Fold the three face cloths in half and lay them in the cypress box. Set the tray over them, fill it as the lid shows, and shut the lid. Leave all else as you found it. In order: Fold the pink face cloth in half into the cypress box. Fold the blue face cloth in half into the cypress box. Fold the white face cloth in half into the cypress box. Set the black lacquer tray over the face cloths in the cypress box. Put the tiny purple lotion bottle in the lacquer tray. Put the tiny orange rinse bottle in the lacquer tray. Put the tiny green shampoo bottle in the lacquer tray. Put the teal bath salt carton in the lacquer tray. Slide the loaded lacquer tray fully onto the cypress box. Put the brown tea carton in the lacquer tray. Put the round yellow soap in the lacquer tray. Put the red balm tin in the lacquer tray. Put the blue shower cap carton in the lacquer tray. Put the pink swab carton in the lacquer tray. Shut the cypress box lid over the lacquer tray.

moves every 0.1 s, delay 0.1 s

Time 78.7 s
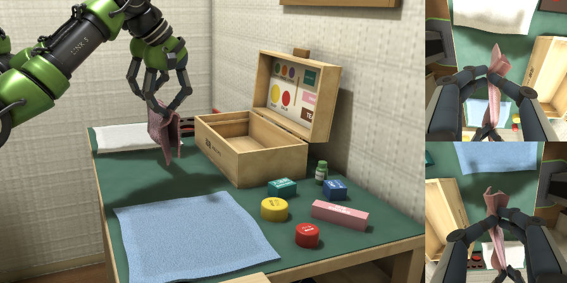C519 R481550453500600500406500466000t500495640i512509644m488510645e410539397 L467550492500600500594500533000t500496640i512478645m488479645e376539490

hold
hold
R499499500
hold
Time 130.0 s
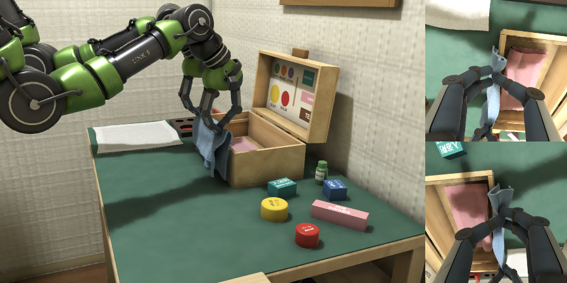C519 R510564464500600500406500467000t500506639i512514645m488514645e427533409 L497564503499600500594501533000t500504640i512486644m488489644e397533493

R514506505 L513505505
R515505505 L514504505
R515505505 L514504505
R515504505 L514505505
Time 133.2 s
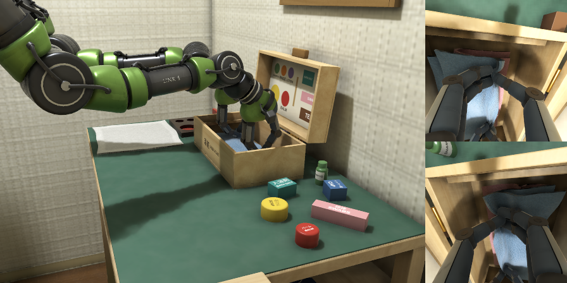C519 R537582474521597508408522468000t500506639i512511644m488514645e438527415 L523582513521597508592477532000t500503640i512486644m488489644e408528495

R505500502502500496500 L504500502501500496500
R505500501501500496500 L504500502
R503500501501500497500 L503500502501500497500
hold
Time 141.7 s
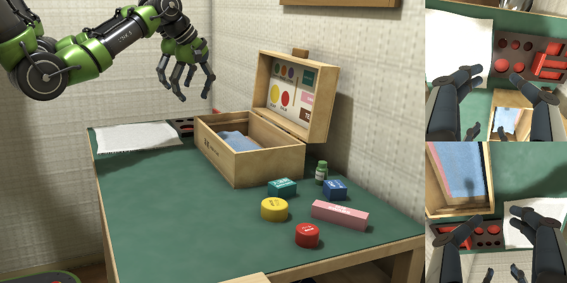C519 R490557515500600500406500467045t500468646i512530647m488530647e411532459 L476557554500600500593500536045t500532646i512470647m488470647e381533541

R472506503 L473506504500497500500
R471507503 L471507504500497500500
R470508503 L471508503500497500500
R470510503 L470510503500497500500
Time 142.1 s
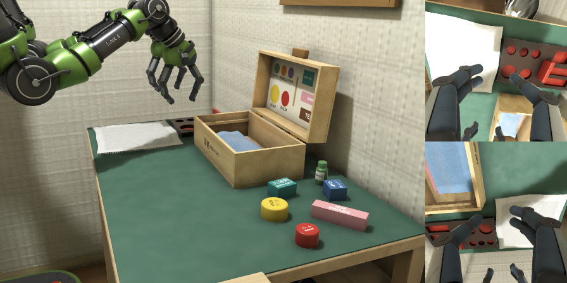C519 R482559516501600500406501467045t500468646i512530647m488530647e406534456 L468559555500600500592500539045t500532646i512470647m488470647e373536541

R469511503 L470511503
R469513503 L469513503500498500500
R468515504 L468515503
R467517503 L468517504
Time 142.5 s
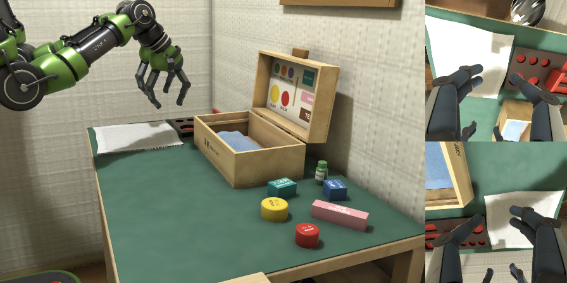C519 R473563517500600500406500467045t500468646i512530647m488530647e400537454 L459562556500600500591500541045t500532646i512470647m488470647e364538541

R467519504 L468519504
R468521503 L469521504500499500500
R470522503 L471522503
R473523502 L473523502
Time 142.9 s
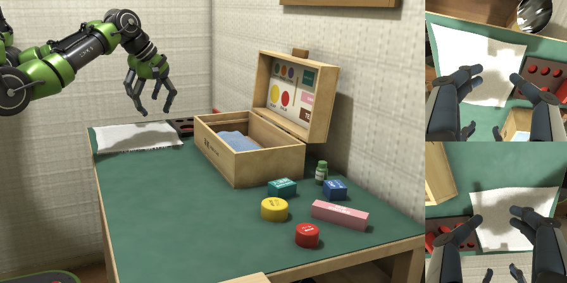C519 R463569519500600500406500467045t500468646i512530647m488530647e394538450 L449568558500600500591500542045t500532646i512470647m488470647e353540540

R476524501 L476524501
R480523500 L480524500
R483523499 L484523500
R487523498 L488523499
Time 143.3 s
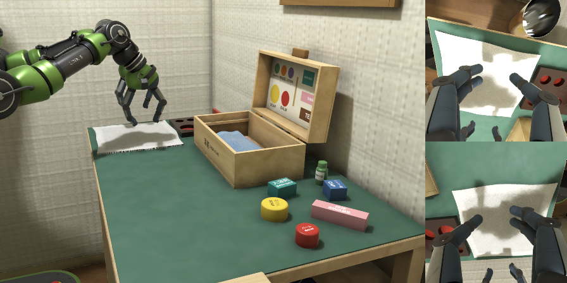C519 R456576519500600500406500467045t500468646i512530647m488530647e390539446 L443576558500600500590500543045t500532646i512470647m488470647e344540539

R490523497 L490523498
R493522497 L493522497
R494521498 L494521497
R495520498 L495520498500499500500
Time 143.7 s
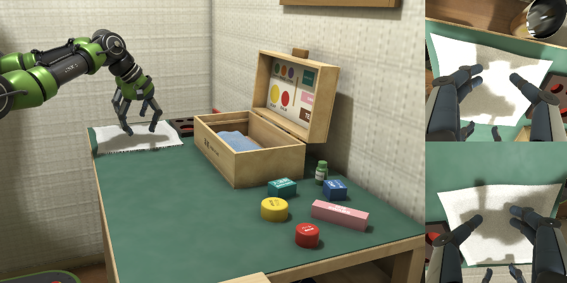C519 R453583519500600500406500467045t500468646i512530647m488530647e387540443 L440583558500600500590500543045t500532646i512470647m488470647e339540538

R496518498 L496518499
R497516499 L497515499
R498513499 L498513499500500500500
R499510499 L498510499
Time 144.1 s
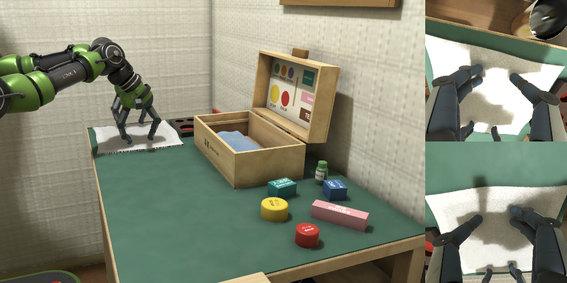C519 R452589518500600500406500467045t500468646i512530647m488530647e386540441 L439589558500600500590500543045t500532646i512470647m488470647e338540538

R499507499 L499507499
hold
hold
Li500499500m500499500
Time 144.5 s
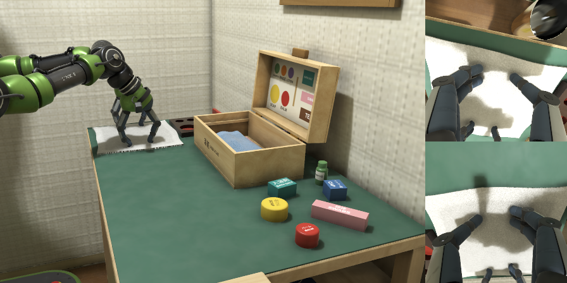C519 R452590518500600500406500467045t500468646i512530646m488530647e386540441 L439590558500600500590500543045t500532646i512470647m488470647e337540538

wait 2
Rt500505500i500496501m500495500 Lt500495500i500505500m500505500
hold
Rt500505500i500495500 Lt500495500
Rt500506500i500494500m500495500 Lt500494500i500506500m500506500
Rt500506500m500494500 Lt500494500
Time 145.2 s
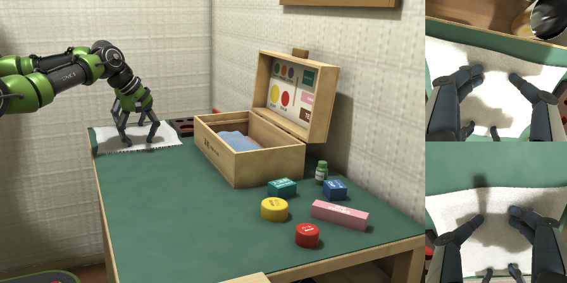C519 R451590518500600500406500467040t500471646i512529647m488528647e386540441 L438590557500600500590500543042t500530646i512471647m488471647e337540538

Rt500506500i500498500 Lt500494500i500506500m500506500
Rt500506500i500499500m500494500 Lt500493499i500507499m500507499
Rt500507499m500493499 Lt500498499m500507499
Rt500507499m500498499 Li500507499m500507499
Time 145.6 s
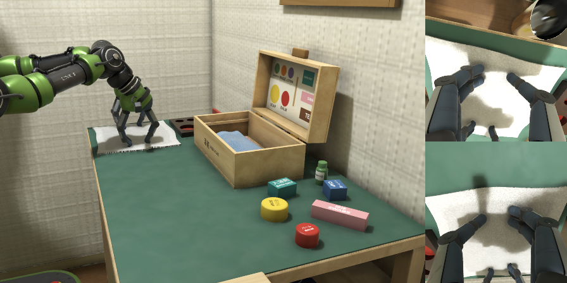C519 R451590518500600500406500467035t500476646i512529647m488527647e386540441 L438590557500600500590500543036t500526646i512473647m488473647e337540538

R501503500500500500500t500507499
Rt500506500 Li500503500m500502500
Rt500505500m500499500 Lt500487496i500510497m500511497
Rt500506500i500499500 Lt500475490i500520493m500520493
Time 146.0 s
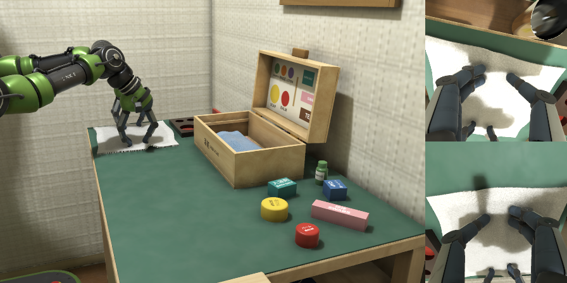C519 R451590518500600500406500467029t500482646i512529647m488528647e386540442 L438590557500600500590500543034t500526645i512475647m488474647e337540538

Rt500507500 Lt500468484i500527489m500528489
Rt500507497i500494499m500494498 Lt500476487i500522491m500523490
Rt500519490i500483496m500483495 Lt500482491i500517493m500518493
Rt500529483i500473492m500474491
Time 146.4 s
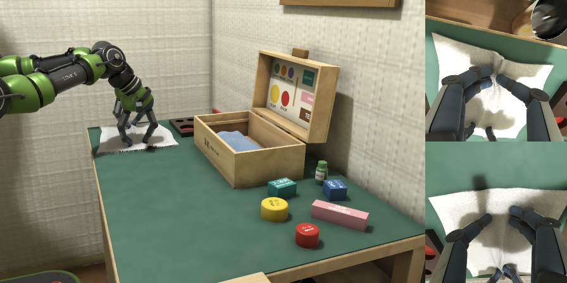C519 R452590518500600500406500467026t500486646i512531647m488528647e386540442 L439591557500600500590500543003t500508639i512488643m488488643e337540538

R499502499t500526483i500472491m500475491 Li500517493
Rt500518489i500481493m500480493 Lt500481490i500519493m500518493
Rm500479492
Li500519492
Rt500518489i500483493m500479492 Lt500480489m500519492
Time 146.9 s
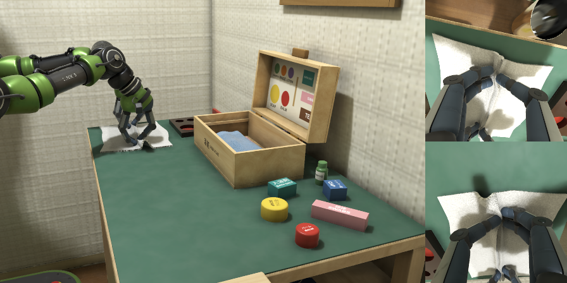C519 R452591518500600500406500467000t500500640i512516644m488518645e386540441 L438591557500600500590500543003t500508641i512488644m488489644e337540538

Li500520491m500519491
Ri500482493 Lt500479488
Rt500519488m500478491
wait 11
R499499499 L499499500
R499497499 L499497500
R499494499 L500495500
R500492499 L500492500
R500489500i500481492 L499489500
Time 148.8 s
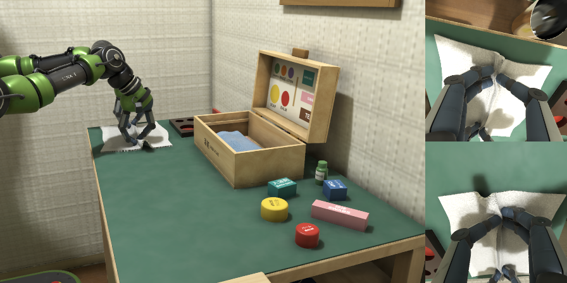C519 R452590518500600500406500467000t500501640i512516644m488518645e386540441 L439590557500600500590500543002t500508641i512488644m488489644e337540538

R499488499m500478491 L499488500
R499486499 L499486500
R499485499 L499485500
R500483499t500520487 L499483500
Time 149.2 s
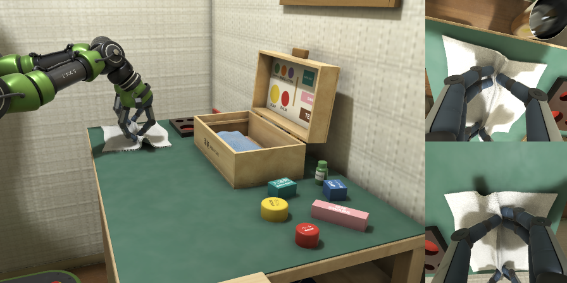C519 R452586518500600500406500467000t500500640i512516645m488517645e386540442 L439586558500600500590500543002t500508641i512488644m488489644e338540538

R500482500m500477491 L499482500
R500481500 L499481500
R499480499 L499480500
R499479499m500477490 L500478500
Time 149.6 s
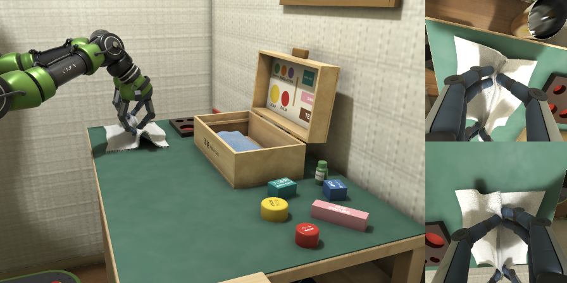C519 R452582518500600500406500467000t500500640i512516645m488517645e387540442 L438582558500600500590500543002t500508641i512488644m488489644e338540538

R499478499 L500478499
R499477499 L500477499
R500476499 L499476499
R500475499500500499500 L500475500
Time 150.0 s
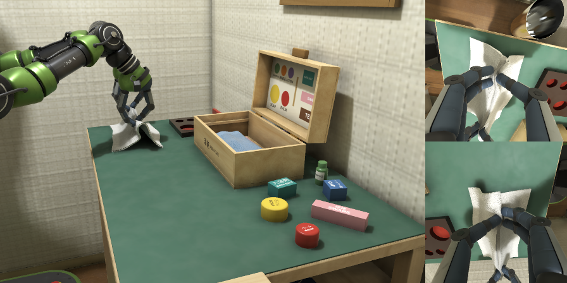C519 R452574518500600500406500467000t500500640i512516645m488517645e388540443 L439574557500600500590500543002t500508641i512488644m488489644e340540538

R501473499 L500474499501500499500
R502472498 L501473499
R503471498500500499500 L502472498
R504472497500500498500 L503471498500500499500
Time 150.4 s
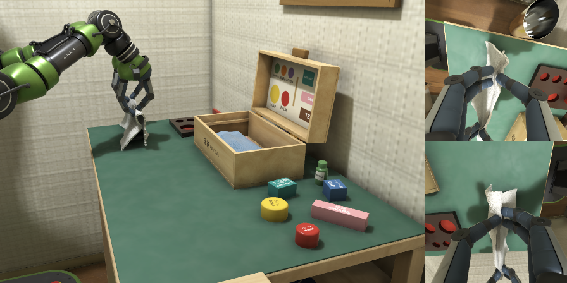C519 R452567518501600500406501467000t500500640i512516645m488517645e388539445 L439568557501600500590499543002t500508641i512488644m488489644e342540538

R505473497 L505472497500500498500
R506474496501500498500 L505474497
R506476496 L506476496501500498500
R507479496501500498500 L507479496m500519491
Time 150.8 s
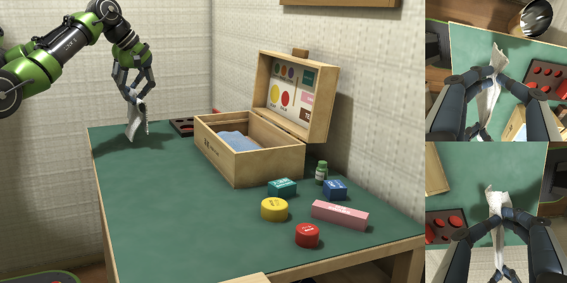C519 R454558517503600501406503467000t500500640i512516645m488517645e391539447 L441558557503600500590497543002t500508641i512488644m488489644e346540539

R508482495 L507481495501501499500
R510483495 L509483495501502499500
R511484494501500498500 L510484495501503498500
R513485493 L512485494501503498500
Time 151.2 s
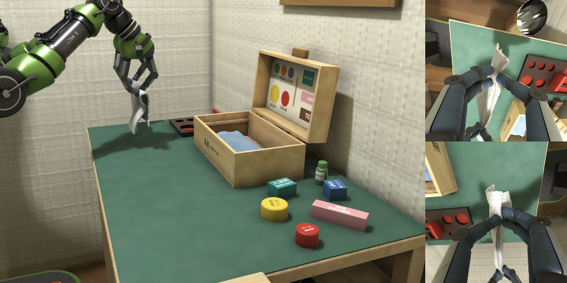C519 R456553516504600501406504467000t500500640i512516645m488517645e392539449 L443553556504600501591496542002t500508641i512488644m488489644e350540539

R514486492 L514486492501503498500m500519491
R516487491500500498500 L515487491
R517488491500500498500 L517488491501503498500
R518489490 L517489491
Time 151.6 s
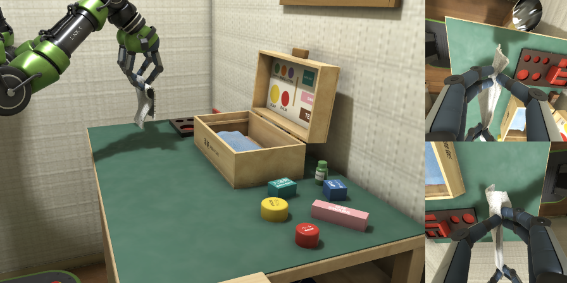C519 R461549514505600502406506467000t500500640i512516645m488517645e394538450 L447549553506600502592494539002t500508641i512488644m488490644e355540540

R518490490501500498500 L518490491501503498500
R518491490501500498500 L518491490
R518492490 L517492491500502499500
R518493490500500498500 L517493491500502499500
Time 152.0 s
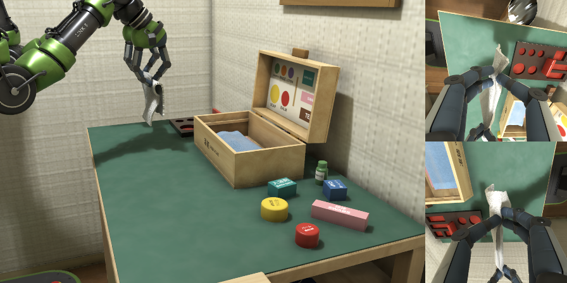C519 R466546512507600503406507467000t500500640i512516645m488517645e396538451 L453546551507600503593492537002t500508641i512488644m488490644e360539540

R517494491 L516494491500502499500
R516495491500500498500 L515495491501502498500
R514496492 L514496492
R513497492 L513497493
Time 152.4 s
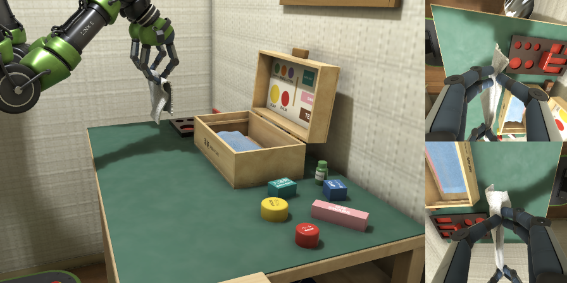C519 R472544509508600503406509467000t500500640i512516645m488517645e399537451 L458544548508600503593491535002t500508641i512488644m488490644e365538539

R511498493 L512497494500501499500
R510498494 L509498495
R508499496501500499500 L507498496500501499500
R505499497 L504499497
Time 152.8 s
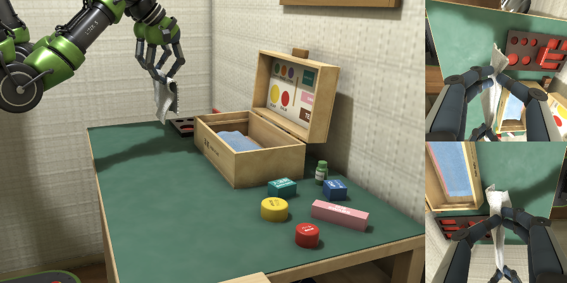C519 R476543507509600503406510467000t500500640i512516645m488517645e400537451 L462543546509600503593490534002t500508641i512488644m488490644e368537539

R502499498 L502499498
hold
hold
hold
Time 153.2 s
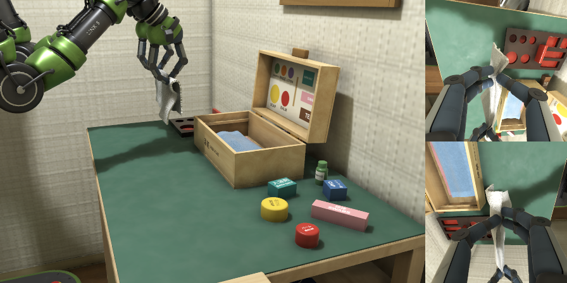C519 R478543506510599504406510467000t500500640i512516645m488517645e401537451 L464543545510599503594490534002t500508641i512488644m488490644e369537539

hold
hold
B500498500
B500489500
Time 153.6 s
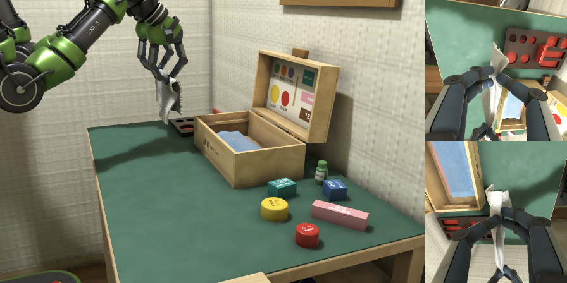C519 R478543506510599504406510467000t500500640i512516645m488517645e401537451 L464543545510599503594490534002t500508641i512488644m488490644e369537539

B500475500
B500461501
B500449501
B500441501
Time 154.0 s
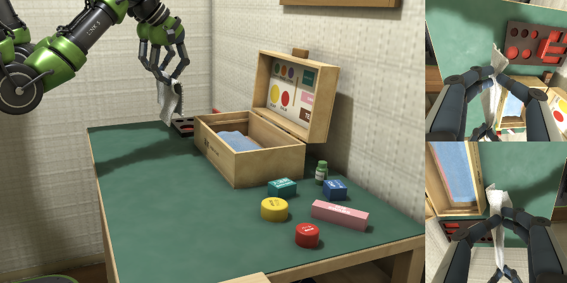C519 R480543499510599503406510467000t500500640i512516645m488517645e403537443 L466544538510599503594490534002t500508641i512488644m488490644e372537530

B500437501
B501438501
B501443501
B500452501
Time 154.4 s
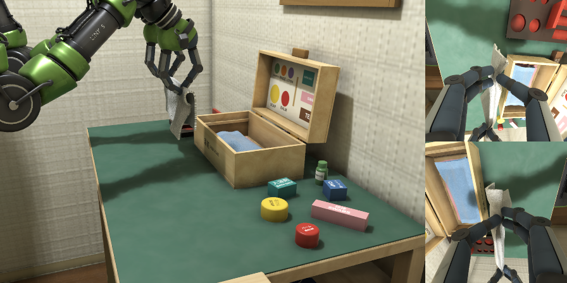C519 R489543474510599504406510467000t500500640i512516645m488517645e412537419 L475543513510599503593490534002t500508641i512488644m488490644e380537506

B500464501
B500478500
hold
hold
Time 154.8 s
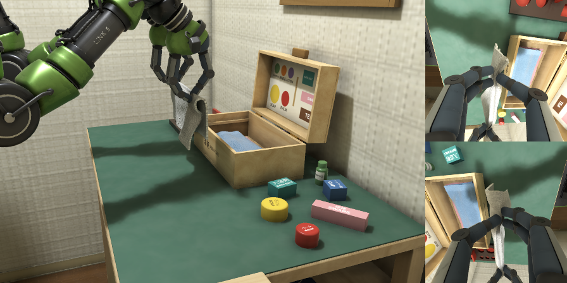C519 R494543459510599504406510467000t500500640i512516645m488517645e418537404 L480543498510599504593490534002t500508641i512488644m488490644e386537491

hold
hold
hold
hold
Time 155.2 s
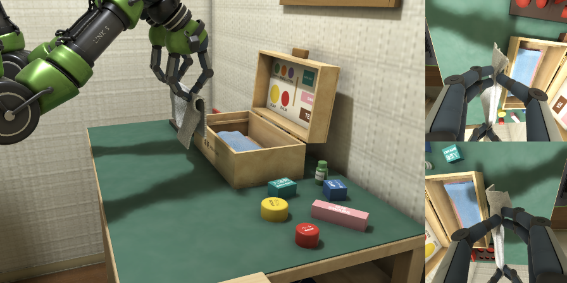C519 R494543461510599504406510466000t500500640i512516645m488517645e418537404 L480543500510599503593490534002t500508641i512488644m488490644e386537492

hold
hold
hold
hold
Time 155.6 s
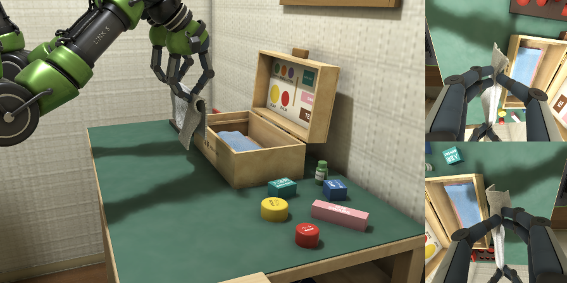C519 R494543459510599504406510467000t500500640i512516645m488517645e418537404 L480543498510599503593490534002t500508641i512488644m488490644e386537491

R501499500 L501499500
R504498501 L503498501
R507498502500500499500 L506498502500500499500
R509497503 L509497503
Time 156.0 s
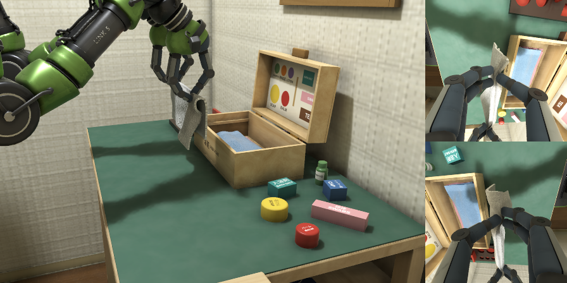C519 R495543460510599504406510467000t500500640i512516645m488517645e418537404 L481543499510599503593490534002t500508641i512488644m488490644e386537491

R511497504501500498500 L511497504501500498500
R513496504 L513496505
R515497505501500498500 L515496505501500498500
R517497506501500498500 L517496506501500498500
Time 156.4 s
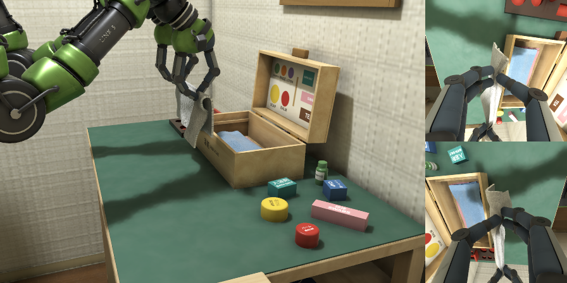C519 R498543461511599504406512467000t500500640i512516645m488517645e420536406 L484543500511599504593488534002t500508641i512488644m488490644e389536492

R519497506501500497500 L519497507501501498500
R520497507 L520497507501501497500
R522497508501500497500t500521486 L521498508501501497500
R523497508501500497500 L522498508501500497500
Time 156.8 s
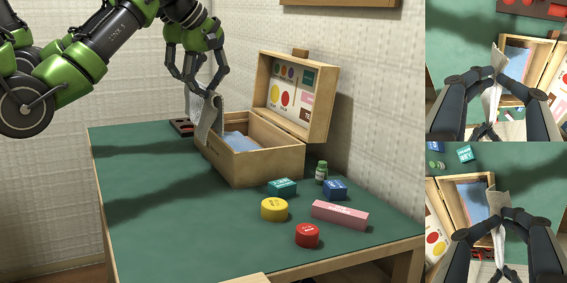C519 R504542463513599505407514467000t500500640i512516645m488517645e423535408 L490542502513599504593486534002t500508641i512488644m488490644e393535492

R524498508501500497500 L523498509501500497500
R525498509501500496500i500481491 L524498509501500497500
R526499509501500496500 L525499509502500496500
R526499509501500496500 L526500510502500496500
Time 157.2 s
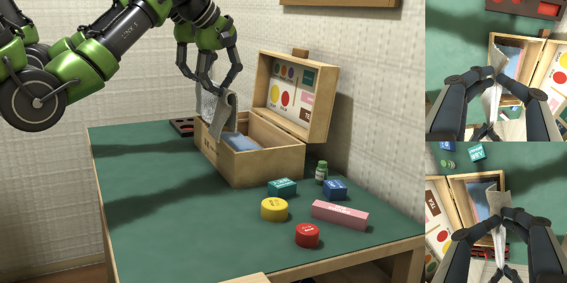C519 R511541466516599506407517467000t500500640i512516645m488517645e427533410 L497541504516599505593483533002t500509641i512488644m488490644e397533493

R527501509501500496500 L527501510502500496500
R527502509501500496500 L527501510501500496500t500478487
R528503510502500495500 L527503510501500496500
R528504510502500495500 L527504510501500495500
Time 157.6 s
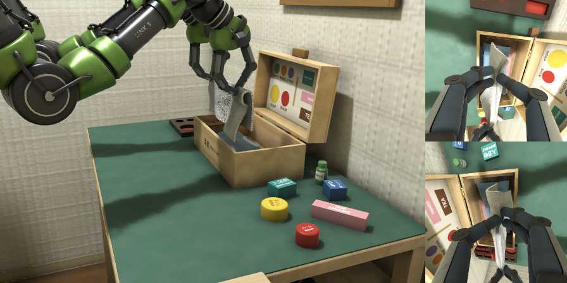C519 R520542469519598507408520467000t500500640i512516645m488517645e432531413 L506542507519598507592479533002t500509641i512489644m488490644e402531494

R528505510502500495500 L527506510502500495500
R527507509501500496500 L526506510502500495500i500520491
R526507508501500496500 L525507509502500496500
R524508508501500496500 L524508509502500496500
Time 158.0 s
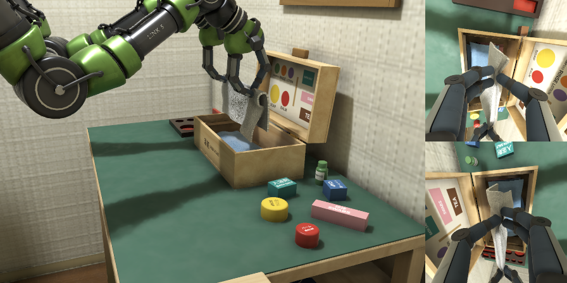C519 R529543472524597508409525467000t500500641i512516645m488517645e436528415 L514544511524597508591475533002t500509641i512489644m488490644e406529495

R523509508502500496500 L523509508501500496500
R522509508502500496500 L521510508501500496500m500519491
R521511507502500496500 L520511508501500496500
R519512507501500496500 L519512507
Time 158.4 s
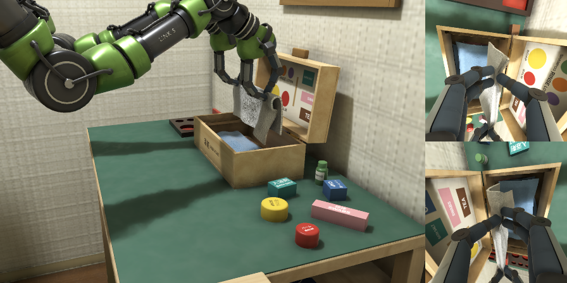C519 R537546475527596510410529468000t500500641i512515645m488517645e439526416 L522547513527596510590471532002t500509641i512489644m488490644e409527495

R517514506 L517514506501500497500t500477487
R515515505501500497500 L515515505501500497500
R512515504 L512514505
R509514503501500497500 L508513503501501498500
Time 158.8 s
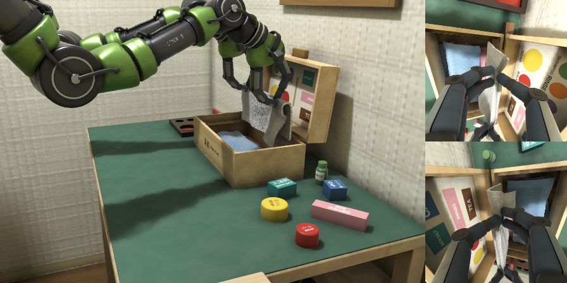C519 R543551477530595510411532468000t500500641i512515645m488517645e441525417 L528551515530595510589468532002t500509642i512489644m488491644e412526496

R506512502 L505512502501501498500
R504511501 L503512501
R502510500 L501510501
R501508500 L501508501
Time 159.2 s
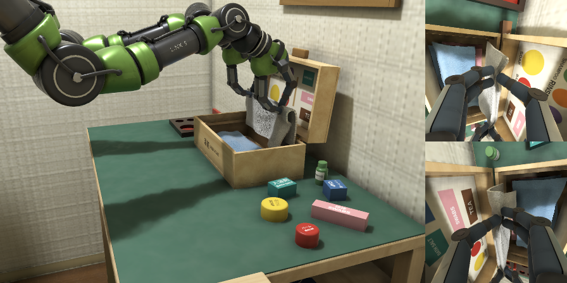C519 R546556478532594511411534468000t500500641i512515645m488517645e442524417 L531555516532594511589466531002t500509642i512489645m488491644e412525496

L500505500
hold
R499500499
hold
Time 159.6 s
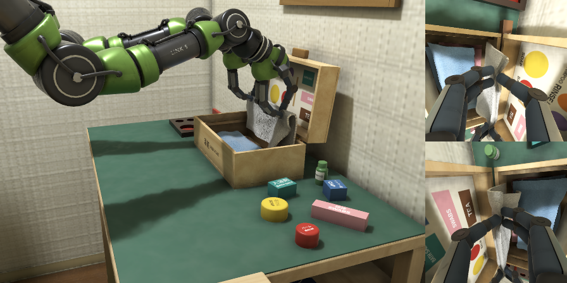C519 R546557478532594511412534468000t500500641i512515645m488517645e442524417 L531557517532594511589466531002t500509642i512489645m488491644e412525496

hold
hold
hold
R497500499500500501500 L497500499
R496501498 L495501499500500501500
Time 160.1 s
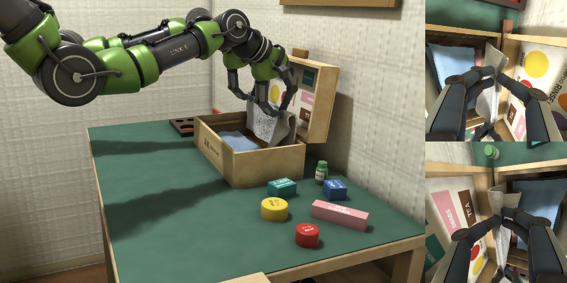C519 R546557478532594511412534468000t500500641i512515645m488517645e442524417 L531557517532594511589466531002t500509642i512489645m488491644e412525496

R494502498500500502500 L494502498499500502500
R493503497499500502500 L493503498
R493503497499500502500 L493503498499500502500
R492504497499500502500 L492504498499500503500i500520490
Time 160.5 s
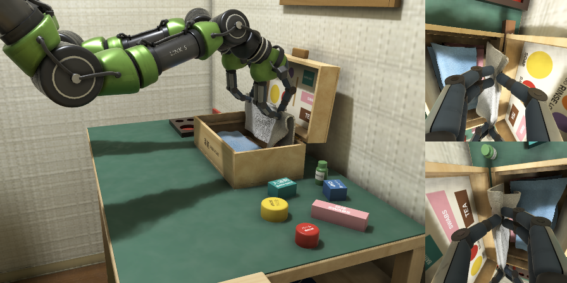C519 R545558477531595511411532468000t500500641i512515645m488517645e441525417 L530558516531594510589467531002t500509642i512489645m488491644e412526496

R492504497499500502500 L492504497
R491505496499500503500 L491504497499500503500
R491505496499500503500 L491505497499500503500
R491505496499500503500 L490505497499500503500
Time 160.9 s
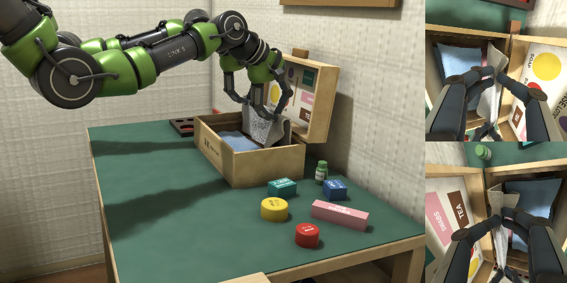C519 R543560477528595510410530468000t500500641i512515645m488517645e440525417 L528560515528595509590470532002t500509642i512489645m488490644e411526496

R491505497499500503500 L490506497499500504500
R491505497498500504500 L490506497499500504500
R490506497498500504500 L491506497499500504500
R491506496498500504500 L491506497499500504500
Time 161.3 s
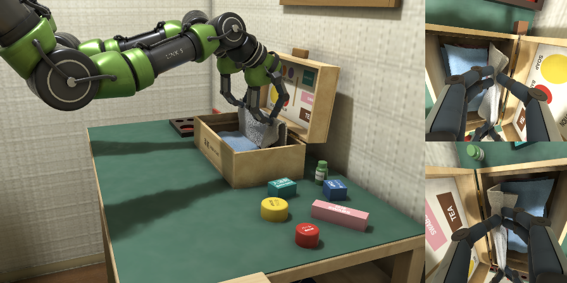C519 R540562476525596509409526468000t500500641i512515645m488517645e440526416 L525562514525597508591474532002t500509642i512489645m488490644e410527496

R491506496498500505500 L491506496498500505500
R491506496498500505500 L490506496498500506500
R491506496498500506500 L490506497498500506500
R491507496498500506500 L491507497498500506500
